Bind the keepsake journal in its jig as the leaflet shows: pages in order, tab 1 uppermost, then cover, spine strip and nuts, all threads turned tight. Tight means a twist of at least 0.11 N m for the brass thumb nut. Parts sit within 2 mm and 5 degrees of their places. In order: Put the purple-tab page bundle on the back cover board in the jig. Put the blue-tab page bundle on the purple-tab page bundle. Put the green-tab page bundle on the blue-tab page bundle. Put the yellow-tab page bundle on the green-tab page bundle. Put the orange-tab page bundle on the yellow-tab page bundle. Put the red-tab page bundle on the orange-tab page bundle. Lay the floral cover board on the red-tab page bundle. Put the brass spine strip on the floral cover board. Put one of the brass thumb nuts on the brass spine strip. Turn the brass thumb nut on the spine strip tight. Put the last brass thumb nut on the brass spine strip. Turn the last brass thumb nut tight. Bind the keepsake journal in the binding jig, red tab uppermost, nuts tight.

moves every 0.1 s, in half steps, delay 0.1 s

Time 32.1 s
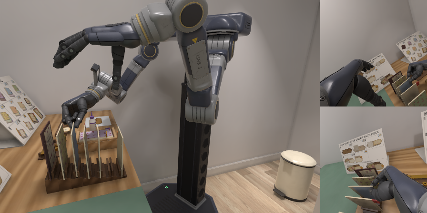C515 R431554381526557422404509475000t515539624i517551625m506544569r490540561l479539555e439551501 L461510347454587517588544516096t515512623i521394624m504394625r487393622l472396602e533537380

R494460526500504504500e486490506
R488454540500504502500m500500497r500501497l500500498e488492518
R479454556e492496532
R475460570m500500497l500501498e496498546
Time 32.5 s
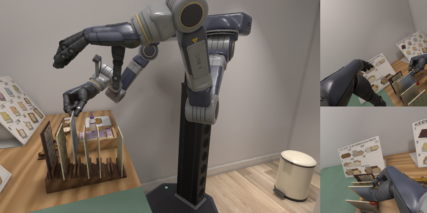C515 R429545387522558421403507478000t515539624i517551625m507544566r490541558l479539553e437550502 L461510346454587517588544516096t515512623i521394624m504394625r487393622l472396602e533537380

R471472582502500496500e505504560
R469484588504500494500m500501498r499501499e513506564
R471492582506500490500e511502558
R475500568508500482500l500501499e504494544
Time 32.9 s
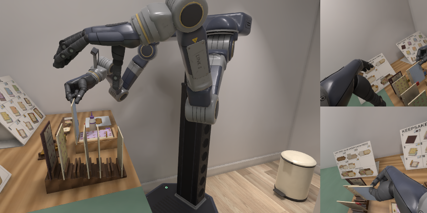C515 R423540405523559422403510479000t515539624i517551625m507544563r490541557l479540552e438551515 L461510347454587517588544516096t515512623i521394624m504394625r487393622l472396602e533537380

R481504550512502476500r500501499e490486524
R488508536514502472500e478482508
R490510528516502468500e472478502
R492510526516504468500e472478498
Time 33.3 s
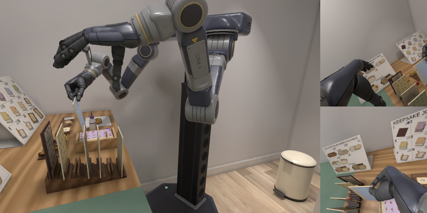C515 R419541415533560427406530482000t515539624i517551625m507545563r490542556l478541551e437549521 L461510347454587517588544516096t515512623i521394624m504394625r487393622l472396602e533537380

R494508526516504468500e474478498
R494508526516502468500
R494510526516502468500
R494510526516502468500
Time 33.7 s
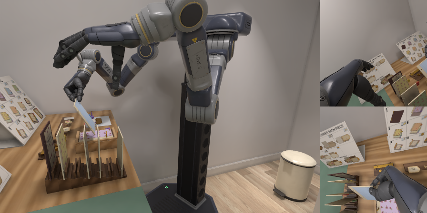C515 R418543421546559434416554489000t515539624i517551625m507545563r490542556l478541551e432544521 L461510347454587517588544516096t515512623i521394624m504394625r487393622l472396602e533537380

R492510526516502468500
R492512526516502468500
R494520522516504468500
R494524520516504468500
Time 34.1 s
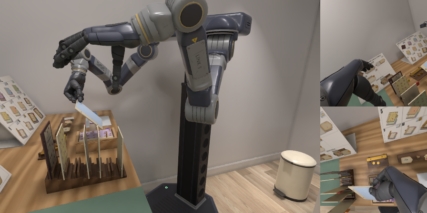C515 R417546427559554439432574499000t515539624i517551625m507545563r490542556l478541551e429542520 L461510347454587517588544516096t515512623i521394624m504394625r487393622l472396602e533537380

R494532516514502468500e490492494
R496538514514502468500
R496542512516502468500
R496542512516502468500
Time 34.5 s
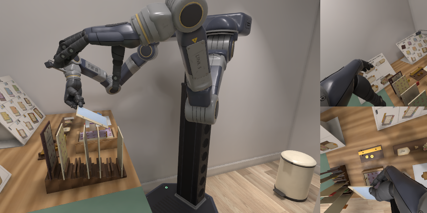C515 R416552430569545443450586508000t515539624i517551625m507545563r490542556l478541551e428541519 L461510347454587517588544516096t515512623i521394624m504394625r487393622l472396602e533538380

R494542512516504470500
R496542514516504470500
R496542514516502468500e486484488
R496540512516502470500e480476492
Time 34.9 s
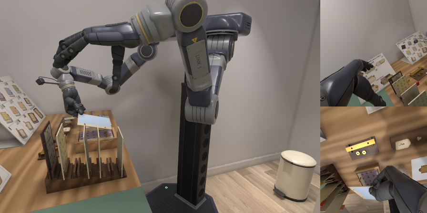C515 R415561433577535446472594520000t515539624i517551625m507545563r490542556l478541551e427541516 L461510347454587517588544516096t515512623i521394624m504394625r487393622l472396602e533537380

R496534510514502476500e484482488
R498526508510502480500e492492484
R500514506
R502504502502502496500
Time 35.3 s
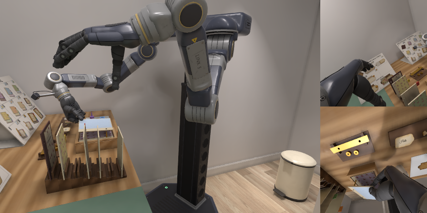C515 R414569435582524448492595530000t515539624i517551625m507545563r490542556l478541551e424537514 L461510347454587517588544516096t515512623i521394624m504394625r487393622l472396602e533537380

hold
hold
hold
R502504502498500498500t504523490i504479490r500501500l500501500
R504510502498502494500
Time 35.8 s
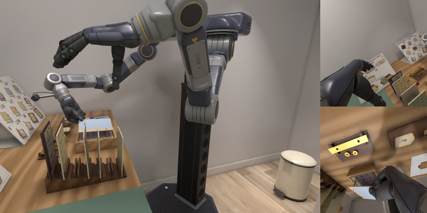C515 R414569435582523448494595531000t515539624i517551625m507545563r490542556l478541551e424537513 L461510347454587517588544516096t515512623i521394624m504394625r487393622l472396602e533537380

R504512502498504492500
R504510502498504494500
R502504500498502496500
R502500500
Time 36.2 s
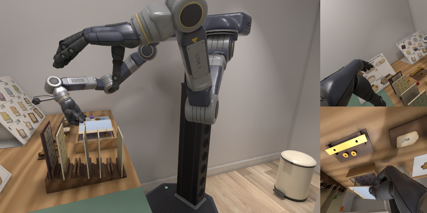C515 R414572435582518446499595530000t515540624i517552625m507545563r490543556l478542551e425539513 L461510347454587517588544516096t515512623i521394624m504394625r487393622l472396602e533537380

hold
hold
R502500502
R502504502502500498500
R502506500
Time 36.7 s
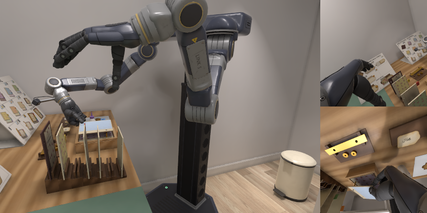C515 R414572435582517445500596530000t515540624i517552625m507545563r490543556l478542551e426539513 L461510347454587517588544516096t515512623i521394624m504394625r487393622l472396602e533537380

R502506500
R502508500502500500500
R502508500504500502500
R502506500508500504500
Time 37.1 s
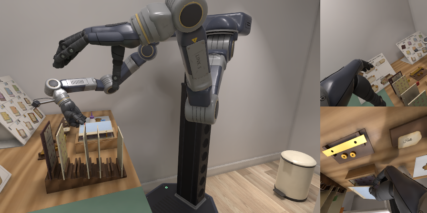C515 R414574435582517446501595531000t515540624i517552625m507545563r490543556l478542551e425539512 L461510347454587517588544516096t515512623i521394624m504394625r487393622l472396602e533537380

R502506500510500504500
R504504498510500504500
R504502498508500504500
R502500500506500502500
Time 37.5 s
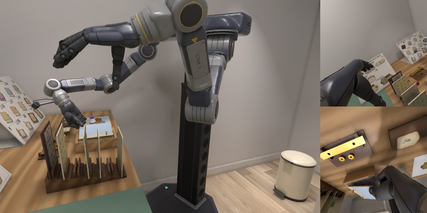C515 R414576434582523447498593537000t515540624i517552625m507545563r490543556l478542551e425538511 L461510347454587517588544516096t515512623i521394624m504394625r487393622l472396602e533537380

hold
hold
Rt503512496i502489496
Rt499500500i500499500
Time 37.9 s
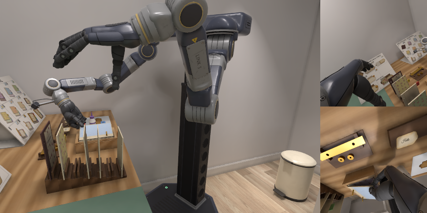C515 R414576434582525448497592540000t515540624i517552625m507545563r490543556l478542551e424538510 L461510347454587517588544516096t515512623i521394624m504394625r487393622l472396602e533537380

Rt500498500i500501500
Rt500497500i499502500
Rt500497499i499503499
Rt500495500i499507499m500500502r500499502l500499501
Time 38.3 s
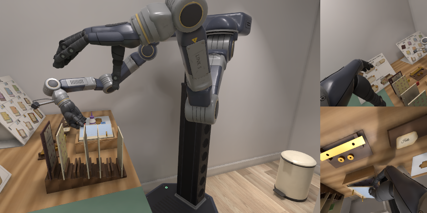C515 R414576434582525448497592540000t515537624i517553626m507545563r490543556l478542551e424538510 L461510347454587517588544516096t515512623i521394624m504394625r487393622l472396602e533537380

Rm500497504r500500504l501497503
Rt500498501m500500505r500499504l501497504
R500498504m500500504r500497504l501499505
R494498506m500502505r500497504l500500504
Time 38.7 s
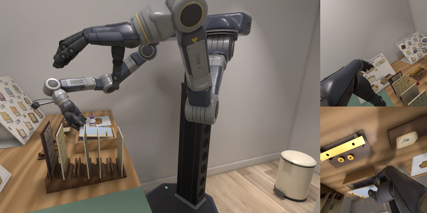C515 R414576434582525448497592540003t515533624i516560625m507543566r490543559l478540553e424538510 L461510347454587517588544516096t515512623i521394624m504394625r487393622l472396602e533537380

R490498510m500500506r500499505l501499503
R486496512l500500502
R484496512r500500502l500500502
R484496512r500500501
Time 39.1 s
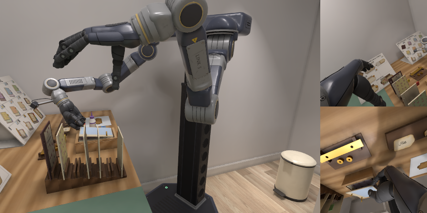C515 R412576436581525448497592540004t515533625i516561625m507544573r490540565l479539558e424537511 L461510347454587517588544516096t515512623i521394624m504394625r487393622l472396602e533537380

R486496512
R488496510
R492498508
hold
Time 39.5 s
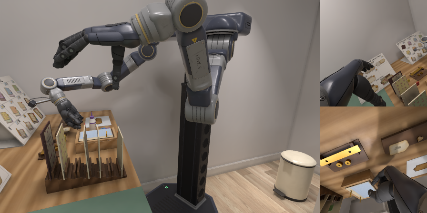C515 R408575438582525448497592540004t515533625i516561625m507544574r490540566l478539559e422535511 L461510347454587517588544516096t515512623i521394624m504394625r487393622l472396602e533537380

hold
hold
R504480500496498510500t501503499
R506458498492498522500t501511497i501492498m500500499r500500499l501500499e500496528
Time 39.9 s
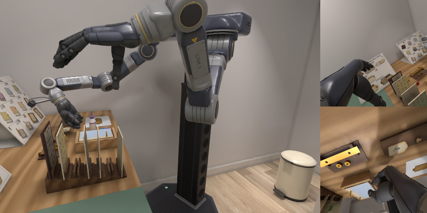C515 R407575439581525448497592539004t515533625i516561625m507544574r490540566l478539559e422535511 L461510347454587517588544516096t515512623i521394624m504394625r487393622l472396602e533537380

R510446492486498532500t500503499i500499500m500500501r499500500l501500500
R518444486482496538500t501510497i501491497m500500499r500500498l500500499
R528452478480496542500t499495502i499503502m500500501r500500501l500500501
R538460472478496546500t500503499i500497499m500500499r500500499l500500499
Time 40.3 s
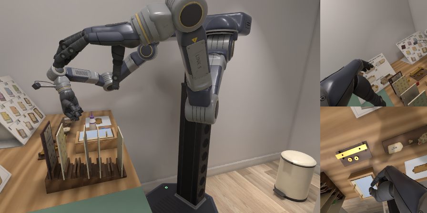C515 R410564436574540446472592528000t516541622i517555623m507544573r490540565l479539559e424536518 L461510347454587517588544516096t515512623i521394624m504394625r487393622l472396602e533537380

R544466466476494548500t499493502i499504502m499500501r500500501l500500501
R546468464474494548500e524522518
R546468464474494548500
R546470466474494548500
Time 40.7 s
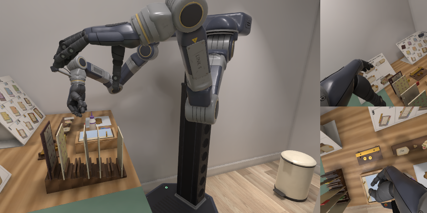C515 R418558428559554440439579511001t515535624i516559626m506544574r490540566l478539559e429541523 L461510347454587517588544516096t515512623i521394624m504394625r487393622l472396602e533537380

R548472465476494548500
R550476463475496550500e526524500
R556484457477498550500
R560490453479500550500
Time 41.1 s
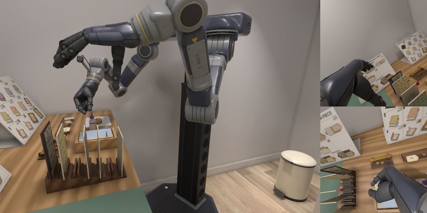C515 R428553420540561431414551495002t515534624i516559626m506544574r490540566l478539560e435546524 L461510347454587517588544516096t515512623i521394624m504394625r487393622l472396602e532537380

R565494447481502552500
R565498445483504552500e524526456
R563500445483506550500e523520450
R559504447484506548500e523520448
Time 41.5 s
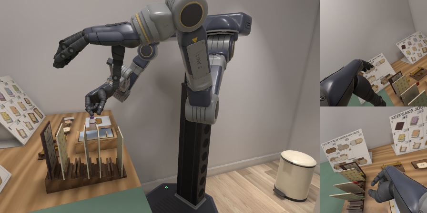C515 R441552407515562423401515492002t515534624i516559626m506544574r490540566l478539560e441553517 L461510347454587517588544516096t515512623i521394624m504394625r487393622l472396602e532537380

R547510448486504538500e519516450
R530514454490502526500e512508458
R514516464494502514500
R504514474
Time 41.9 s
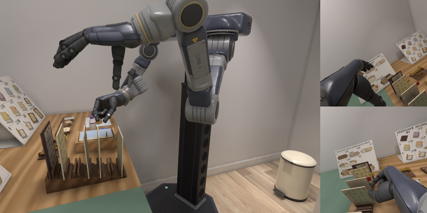C515 R449554396499557418401490494002t515534624i516559626m506544574r490540566l478539560e445556506 L461510346454587517588544516096t515512623i521394624m504394625r487393622l472396602e532537380

R498508488
R498502498
hold
hold
hold
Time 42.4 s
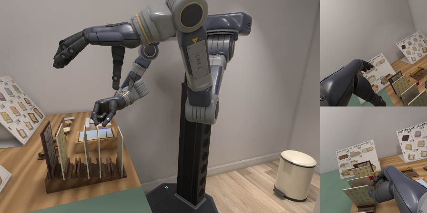C515 R449556393498556417401489495002t515534624i516559626m506544574r490540566l478539560e446556504 L461510346454587517588544516096t515512623i521394624m504394625r487393622l472396602e533537380

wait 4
R500504496
R500508488
R500512482
R500514480
R498512482
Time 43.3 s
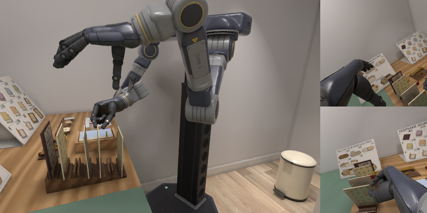C515 R449558390498556417401489495002t515534624i516559626m506544574r490540566l478539560e446556502 L461510347454587517588544516096t515512623i521394624m504394625r487393622l472396602e533537380

R500510486
hold
R500500500
hold
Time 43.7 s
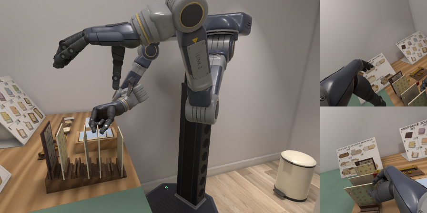C515 R449560387498556417401489495002t515534624i516559626m506544574r490540566l478539560e446556499 L461510346454587517588544516096t515512623i521394624m504394625r487393622l472396602e533537380

hold
R502500502t501505500i501495500
Rt501506500i501494500
Rt500506500i501494500
Rt500505500i501495499
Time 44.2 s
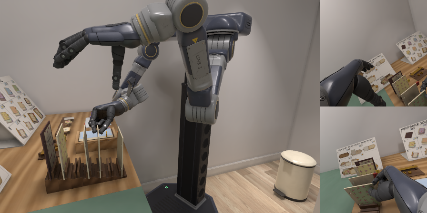C515 R449560387498556417401489495000t515536625i516557626m506544574r490540566l478539560e446556499 L461510346454587517588544516096t515512623i521394624m504394625r487393622l472396602e533537380

Rt500505498i501493497
Rt501514494i502485493m501500497r500501498l501500498
Rt503522490i504478489r500500497
R500498502t503523489i504477489m500500497r500500497l501501497
